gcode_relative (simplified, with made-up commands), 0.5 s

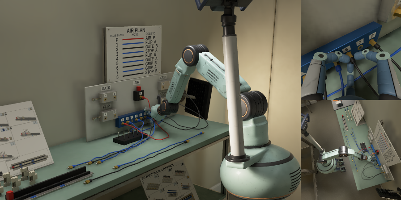R 689 -193 59, 83 -35 -43, -55 -58 -60, 15, tips 0 -11 127, 16 8 133, -16 8 133. Base. Camera -790 1548 659, 63 -74 -21, -76 -65 1

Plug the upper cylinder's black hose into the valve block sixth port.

G91 G1 X-2.4 Y1.1 Z1.9 A0.6 B0.0 C-0.9 S30.1
M100 (thumb) 0.0 -10.9 4.4
M100 (index) -1.7 -0.1 -0.1
M100 (middle) 1.5 -0.7 -0.1
